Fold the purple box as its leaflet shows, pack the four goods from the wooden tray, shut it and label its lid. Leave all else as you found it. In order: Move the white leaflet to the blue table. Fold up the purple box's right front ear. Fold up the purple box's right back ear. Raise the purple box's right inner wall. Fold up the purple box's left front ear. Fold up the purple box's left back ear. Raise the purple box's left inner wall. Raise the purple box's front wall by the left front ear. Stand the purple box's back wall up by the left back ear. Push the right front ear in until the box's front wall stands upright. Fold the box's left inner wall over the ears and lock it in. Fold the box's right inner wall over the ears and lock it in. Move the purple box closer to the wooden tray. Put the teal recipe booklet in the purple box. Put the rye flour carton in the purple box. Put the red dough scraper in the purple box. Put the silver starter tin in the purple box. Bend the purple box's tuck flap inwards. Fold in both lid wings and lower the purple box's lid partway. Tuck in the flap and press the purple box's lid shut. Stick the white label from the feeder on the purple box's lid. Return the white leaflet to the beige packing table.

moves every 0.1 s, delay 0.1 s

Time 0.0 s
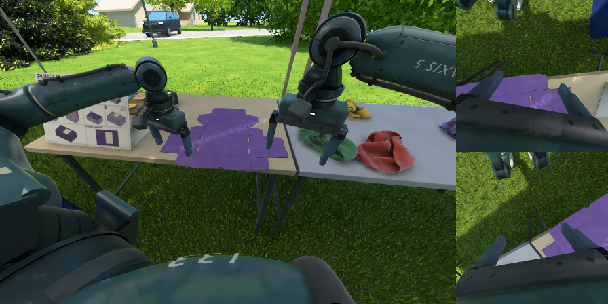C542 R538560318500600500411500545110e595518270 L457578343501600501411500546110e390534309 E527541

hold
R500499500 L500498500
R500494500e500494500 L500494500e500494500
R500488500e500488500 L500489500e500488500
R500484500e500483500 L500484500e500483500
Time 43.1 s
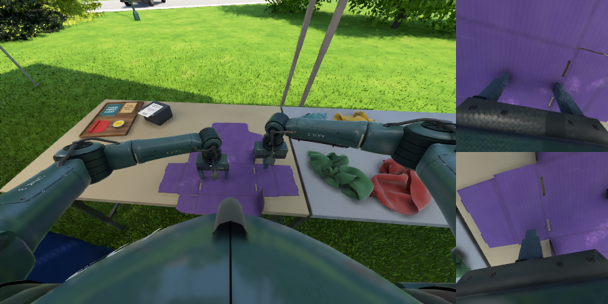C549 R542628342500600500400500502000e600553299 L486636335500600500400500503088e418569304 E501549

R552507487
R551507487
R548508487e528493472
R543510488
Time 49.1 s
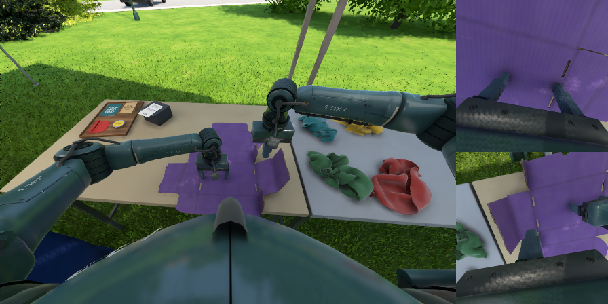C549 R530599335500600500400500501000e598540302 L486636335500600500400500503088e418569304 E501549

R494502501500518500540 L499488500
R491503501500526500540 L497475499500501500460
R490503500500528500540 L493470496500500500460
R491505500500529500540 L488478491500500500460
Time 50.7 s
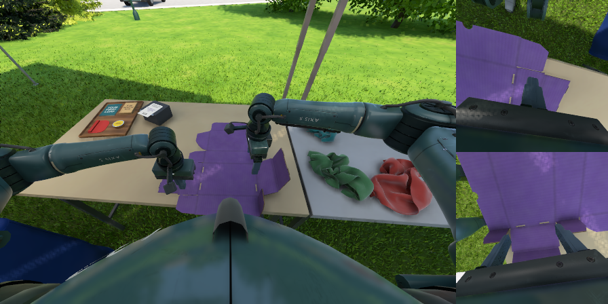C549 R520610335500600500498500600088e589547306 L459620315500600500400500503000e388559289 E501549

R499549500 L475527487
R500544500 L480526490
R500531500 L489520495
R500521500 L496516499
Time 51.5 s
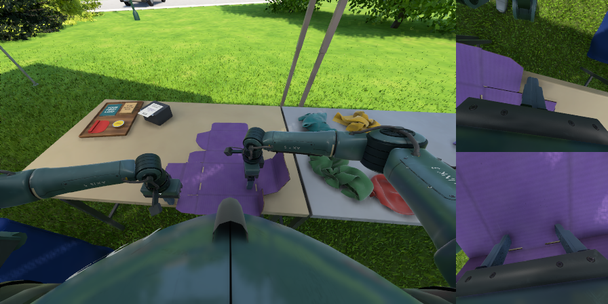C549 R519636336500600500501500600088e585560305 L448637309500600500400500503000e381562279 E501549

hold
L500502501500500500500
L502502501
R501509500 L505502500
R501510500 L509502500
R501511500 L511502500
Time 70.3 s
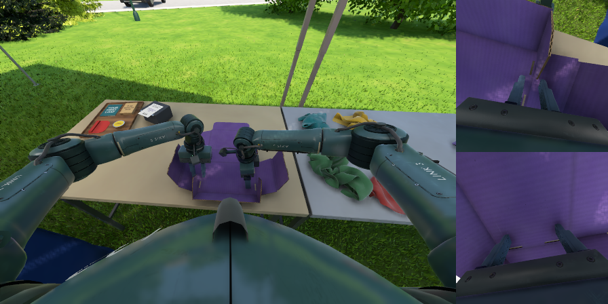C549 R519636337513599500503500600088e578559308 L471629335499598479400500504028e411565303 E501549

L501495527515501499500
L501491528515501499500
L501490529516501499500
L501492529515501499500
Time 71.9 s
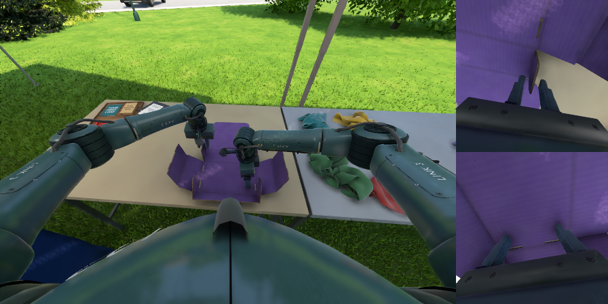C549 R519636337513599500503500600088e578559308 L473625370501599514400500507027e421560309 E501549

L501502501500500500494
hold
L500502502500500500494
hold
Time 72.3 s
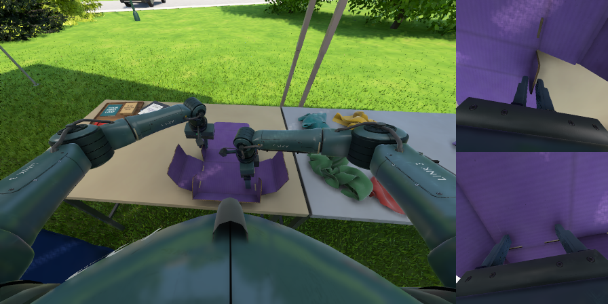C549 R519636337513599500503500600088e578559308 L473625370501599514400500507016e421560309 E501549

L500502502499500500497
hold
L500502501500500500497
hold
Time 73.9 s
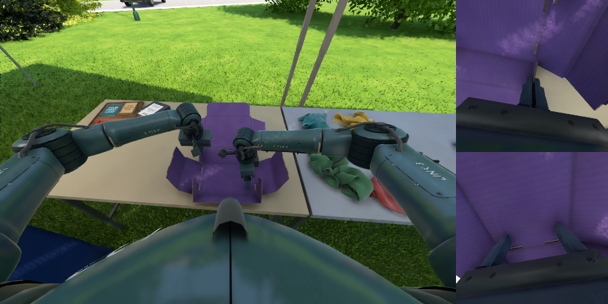C549 R518636336512599500499500600088e578559308 L471620356501598520400500504003e408559304 E501549

L501517473495503501500
L501521476493502501500
L501524479491502501500
L501526482490502501500
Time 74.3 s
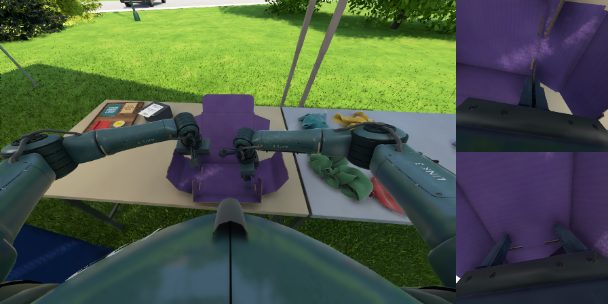C549 R518636337512599500499500600088e578559308 L471623347501598519400501505003e404561302 E501549

L501526487491502501500
L501524491492502501500
hold
hold
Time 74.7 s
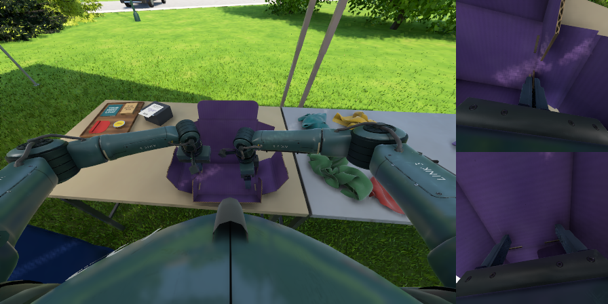C549 R518636337512599500499500600088e578559309 L471629341501599510400500505003e405564301 E501549

L502511501
hold
L501510502
R506518499
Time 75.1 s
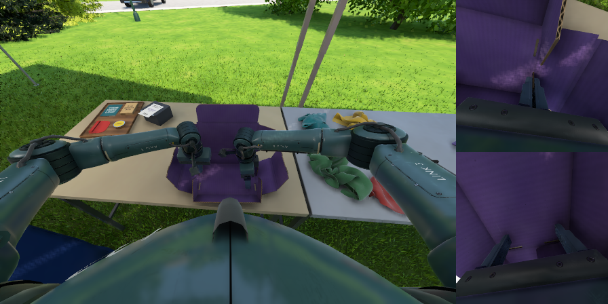C549 R518636337512599500499500600088e578559309 L471630341500600509400500505002e405564301 E501549

R505501499
R504481500500501498500
R501460502
R498451500500500500512
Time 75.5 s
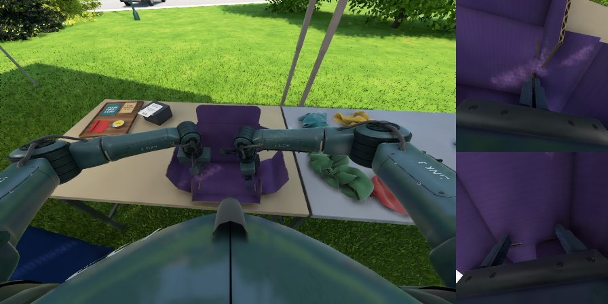C549 R519630336514599500500500600088e580554308 L471630340501600509400500506002e405564300 E501549

R501458495500500501500
R505466488500500502500
R512479475500500505500
R517491465499500508500
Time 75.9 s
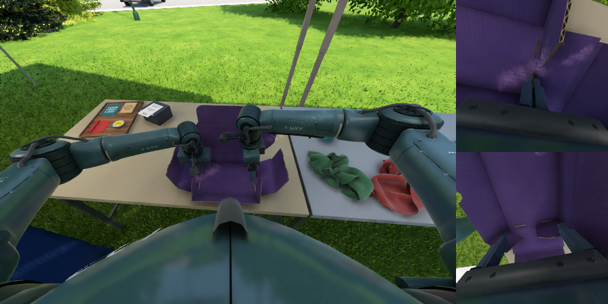C549 R520613333512599501499500600100e584548308 L471630341501600509400500506002e405564300 E501549

R518500465499500508500
R515506472499500506500
R509517484499500503500
R504525496
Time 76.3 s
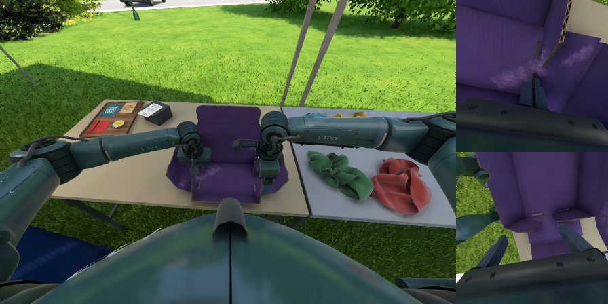C549 R527612319501600500499500600100e599549300 L471630341501600509400500506002e405564300 E501549

R502520501
hold
hold
hold
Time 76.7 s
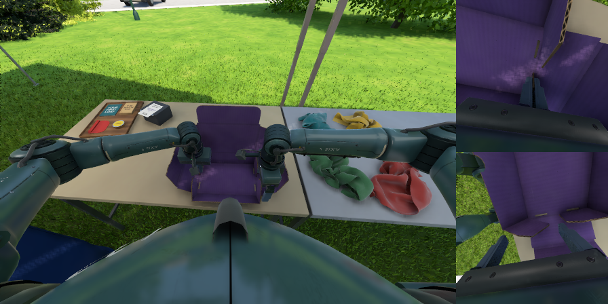C549 R529619317500600500499500600100e601552298 L471630341501600509400500506002e405564300 E501549

hold
hold
R499500500
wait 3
R498500510500502500500
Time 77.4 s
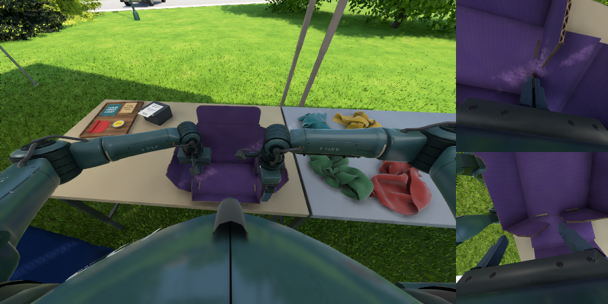C549 R528619317500600500499500600100e600552298 L471630341501600509400500506002e405564300 E501549

R497499521500504500494
R499497525500503500500
R501498525500502500480
R501503524
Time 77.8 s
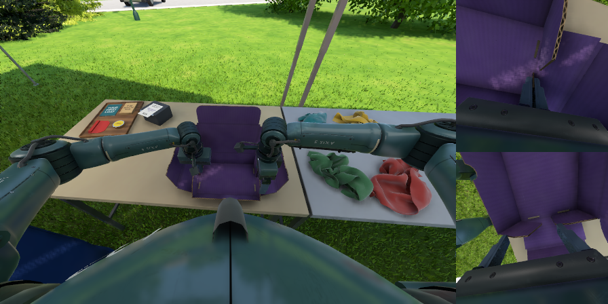C549 R528617324500600499503501600094e598551300 L471630341501600509400500506002e405564300 E501549

R500507523501500500490
R500509517
R500510510
R500509505
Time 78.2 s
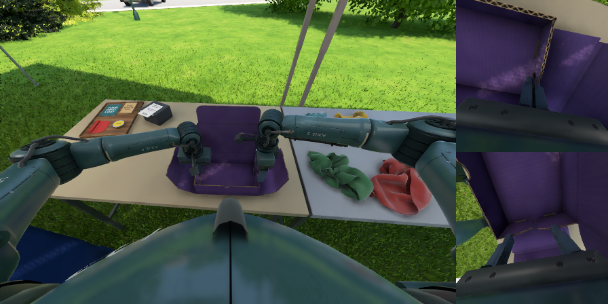C549 R528619333500600499504501600075e595552302 L471631341501600509400500506002e405564300 E501549

hold
hold
R501508502
L500501501500500500500
hold
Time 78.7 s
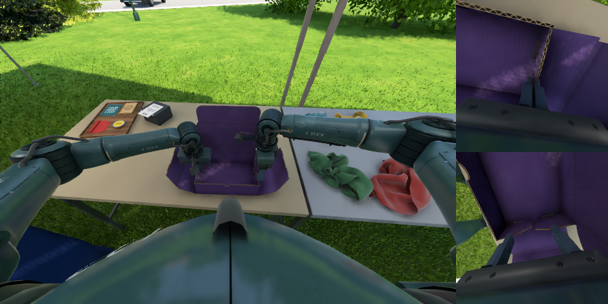C549 R527619334500600499503501600075e595552302 L471631341501600509400500506002e405564301 E501549

hold
hold
L500501501500500500522
hold
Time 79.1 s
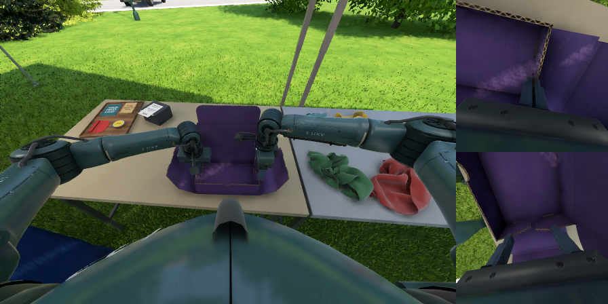C549 R528619334500600500503500600075e595552302 L471630341500600508400500506002e405564300 E501549

hold
hold
L500501501
hold
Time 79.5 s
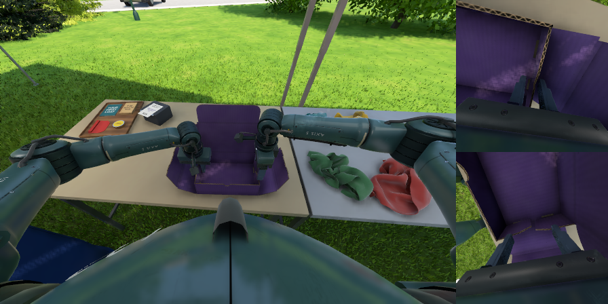C549 R527619335500600500503500600076e595552302 L471631341501600509400500506024e405564300 E501549

L500500501500500500516
L499485500498500500500
L497465498496500500540
L493454494496499497540
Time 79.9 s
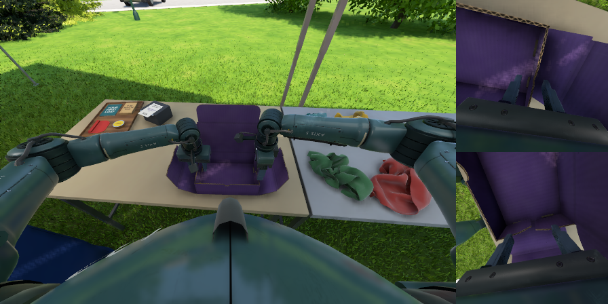C549 R528619334500600500503500600076e595552302 L471626341501600507400500506045e405563301 E501549

L488452489495497494500
L481458489495495490500
L474466492495495488500
L465476496496495485500
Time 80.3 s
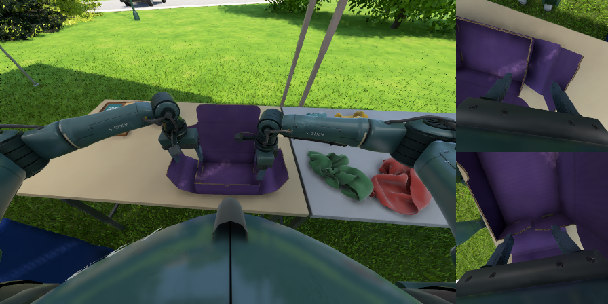C549 R527619335500600500503500600076e595552302 L462604336514599500401514500080e391553294 E501549

L458485501497495482500
L456497504497494482500
L458508505496494482500
L464521505496494482500
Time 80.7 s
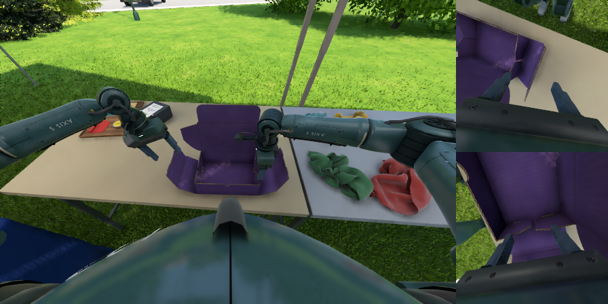C549 R528619335500600500503500600076e595552302 L446601336537593498408537491080e379552281 E501549

L470533506497494482500
L484541506497495484500
L500544506497497487500
L517530503499500493500
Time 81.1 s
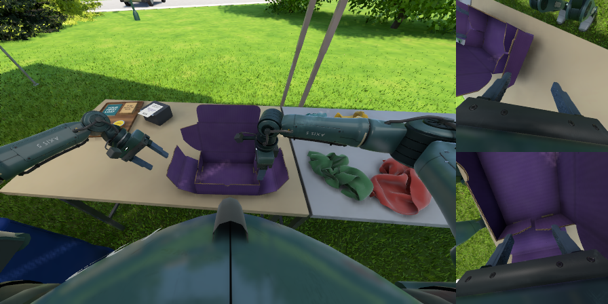C549 R528619335500600500503500600076e595552302 L436615338561579497422559482080e375557271 E501549

L529510500502503498500
L535497499505505500500
L537494499505506500500
L538494499505507500500
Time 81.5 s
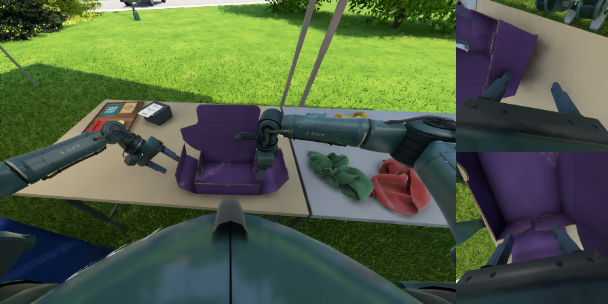C549 R528619335500600500503500600076e595552302 L449619338564577497424564488080e378562274 E501549

L539496499505507500500e510502514
L537499498505506500500
L534502498505506500500
L530506499503504500500
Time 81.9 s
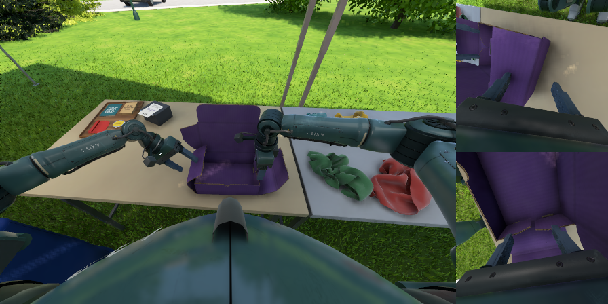C549 R527619335500600500503500600076e595552302 L465618337564577496423564501080e383564280 E501549

L526507499501502500493
L520508500501501504500
L514508500501500508493
L508508500500500513493
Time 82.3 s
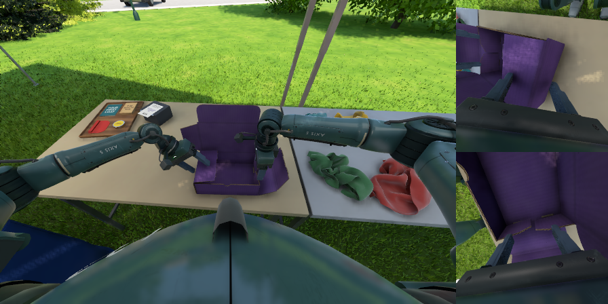C549 R528619335500600500503500600076e595552302 L476621337560580497420560505069e389567286 E501549

L503510500500500517493
L500509501501500518493
L498509501501500518493
L498510501500500519492
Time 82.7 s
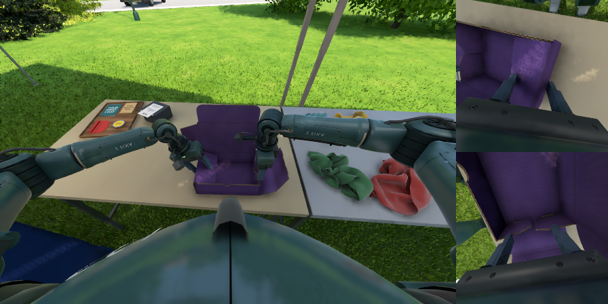C549 R527619335500600500503500600076e595552302 L476624337540592498408540505056e394565292 E501549

L498511501500500519493
L497510501501500519493
L495510501501500518493
L495510503505500514493
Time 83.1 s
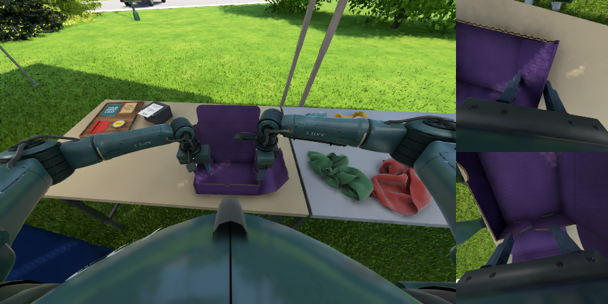C549 R527619335500600500503500600076e595552302 L475627337512599500401512506042e402563299 E501549

L496509504510500509493
L496507505514500504493
L496507507516500500493
L496507508518500499493
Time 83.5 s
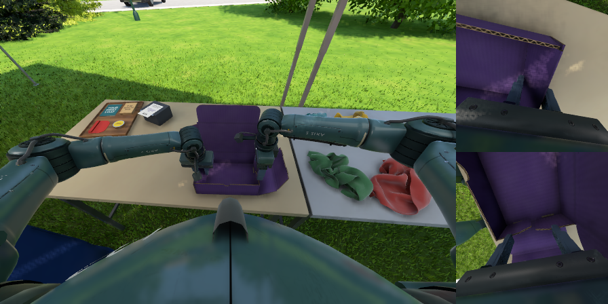C549 R527619335500600500504500600076e595552302 L473631339502598520400500506028e404563300 E501549

L496506509519500500493
L496505509518500500493
L495505510518500499493
L496505507512500499493
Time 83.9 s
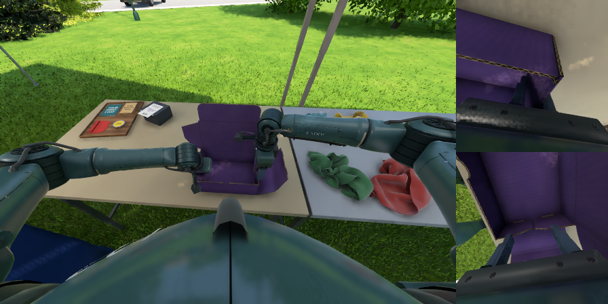C549 R527619335499600500504500600076e595552302 L472631342503589546400500506018e400565296 E501549

L497505504505500500493
L497505503
L498504503500499501495
hold
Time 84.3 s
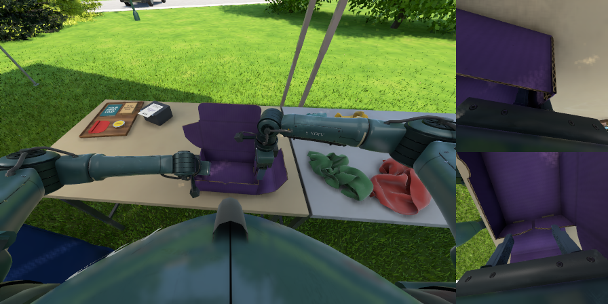C549 R527619335499600500504500600076e595552302 L472631342504586550400501507011e399566295 E501549

hold
L499504503500499501496
hold
L498504503
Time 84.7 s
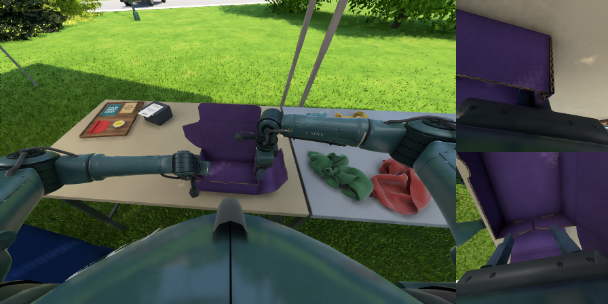C549 R527619335499600500504500600076e595552302 L472632342504587550400500507009e399566295 E501549

hold
L498504503500498501497
hold
hold
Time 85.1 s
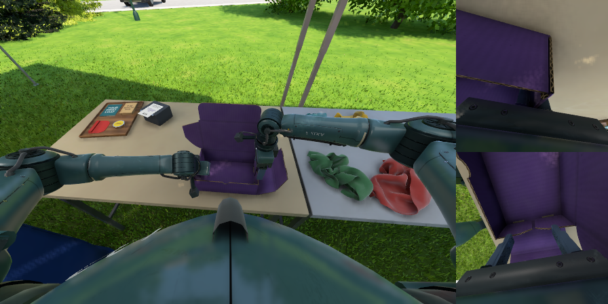C549 R527619335499600500504500600076e595552302 L471632342504587550400500507008e399566295 E501549

L498507503
L498511502
L498514502
L498518502
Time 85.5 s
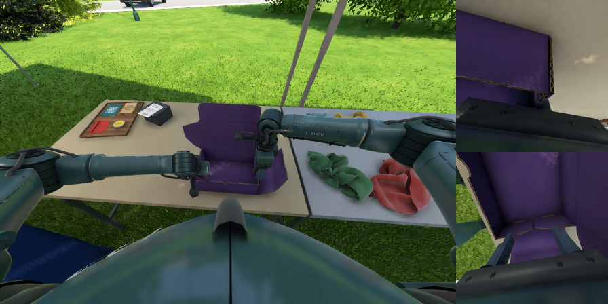C549 R527619335499600500504500600076e595552303 L471632342504586550400500507008e399566295 E501549

L498522502
L498525502
L498525502498499501508
hold
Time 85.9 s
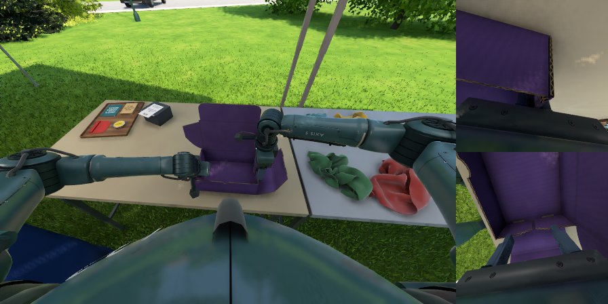C549 R527619336499600501504499600075e595552303 L471632343504586551400500507009e399567296 E501549

L498524502498498501508
L498521503
hold
hold
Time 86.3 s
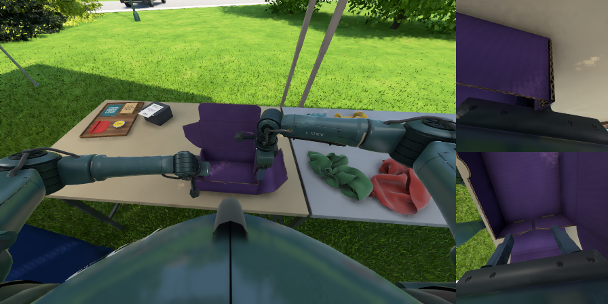C549 R527619336499600501504499600075e595552303 L471633342504587549400501507009e399567296 E501549

hold
hold
L497521502501499501509
L496522500
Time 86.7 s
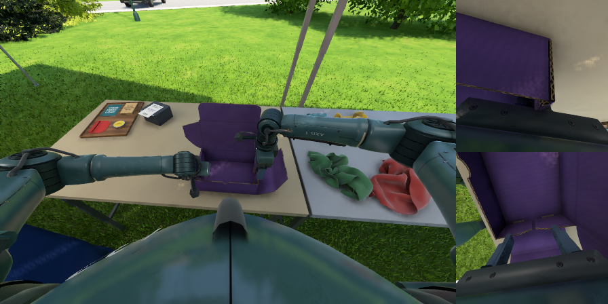C549 R527619336499600501504499600076e595552303 L471633342504587549400501507009e399567296 E501549

hold
L496522501
hold
hold
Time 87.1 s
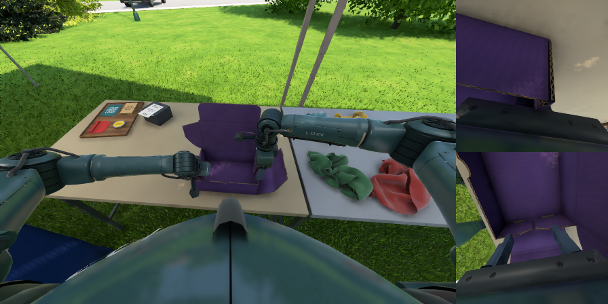C549 R527619335499600501504499600076e595552303 L471634342504588548400501507009e399566296 E501549

hold
hold
hold
L496524500
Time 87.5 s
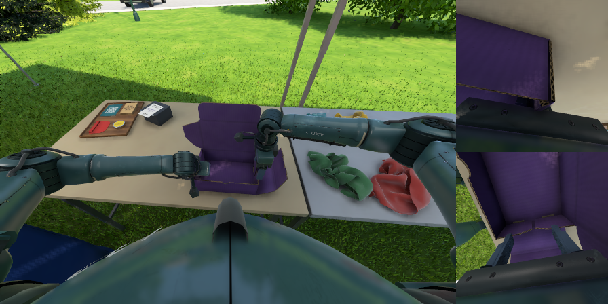C549 R527619335499600501504499600076e595552303 L471634342504588548400501507009e399566296 E501549

L496526500
hold
L495525500503499501509
hold
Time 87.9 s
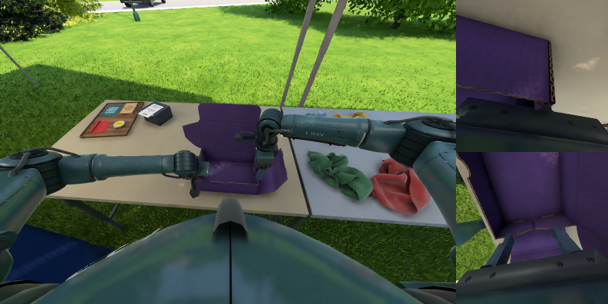C549 R527619335499600500504500600076e595552303 L471634342504588546400500507010e399567296 E501549

hold
hold
hold
hold
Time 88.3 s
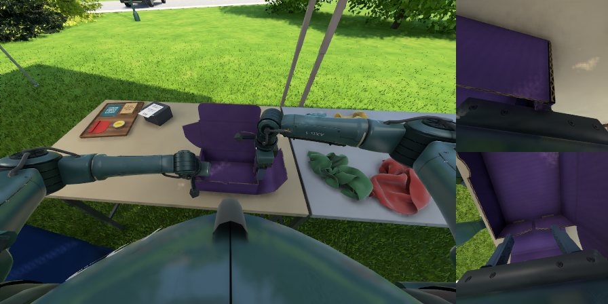C549 R527619335499600500504500600076e595552303 L471634342504589546400500507010e399566296 E501549

hold
R501502499499498499504 L495521501504499500492
R500495499 L495518501
R499489500500498499500 L496515501
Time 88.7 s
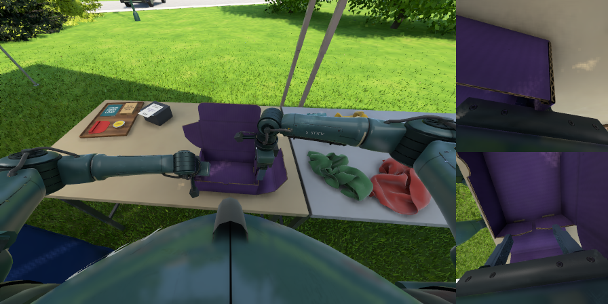C549 R527618335500600499503501600080e595552303 L471634342504589546400501507009e399566296 E501549

R498485502501497500500 L496512501
R500485501500497500500 L496509501
R502485498500496501500 L496507501
R508480491501487505500
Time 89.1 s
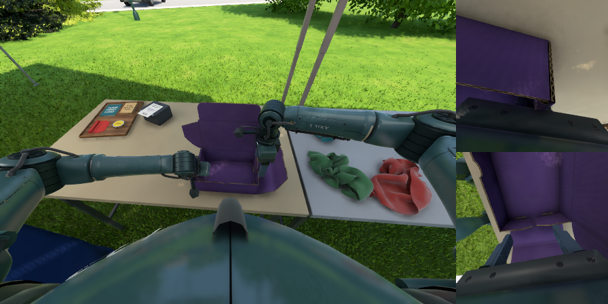C549 R527611334500600500499500600080e595549302 L471634341504588547400501506009e399566295 E501549

R514476485503479510500
R520477484504475512500 L497507501503500501500
R524481487503475512500
R529488493505476512500
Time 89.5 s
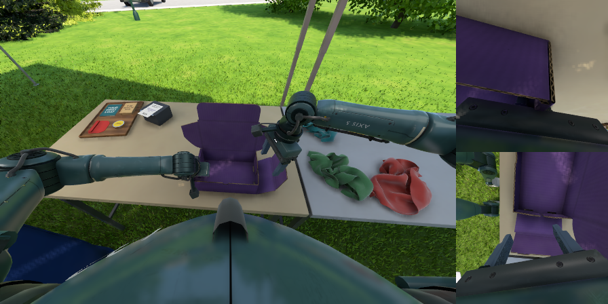C549 R535601328485599503468492594080e608545294 L471634341503588548400501506009e398566295 E501549

R533494498507476512500
R535500501508476513500
R534507503508476513500
R532515505510477513500
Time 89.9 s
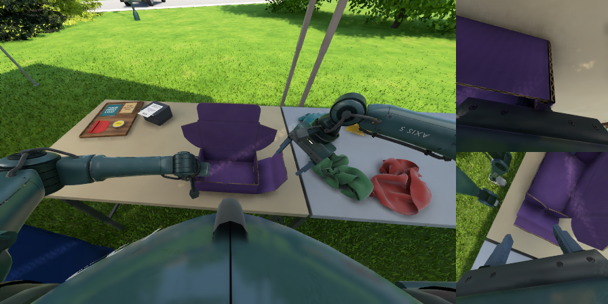C549 R549599327464593504440474576080e623545276 L471634341503588548400500506009e399566295 E501549

R529523507512478514500
R523529508512480513500
R515533509512482511500
R504535510511484510500
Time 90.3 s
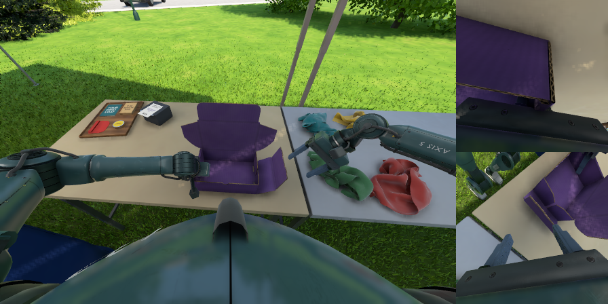C549 R561609330445583505428450548080e628548264 L471634341503588548400500506009e398566295 E501549

R494533510510487508500
R480519508508490504500
R469504506506493501500e492505515
R464496504505494499500
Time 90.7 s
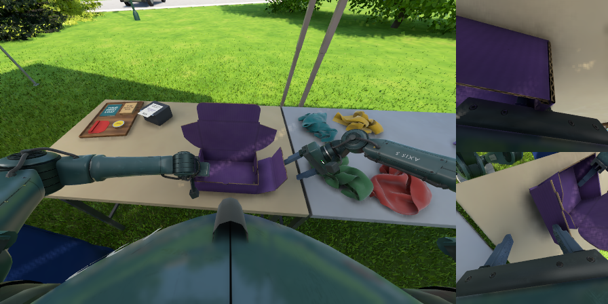C549 R555620334435576505427437527080e625555267 L471634341503588548400500506009e398566295 E501549

R463494504505494499500
R462495503505494499500
R463496503505494499500
R463499503505494500500
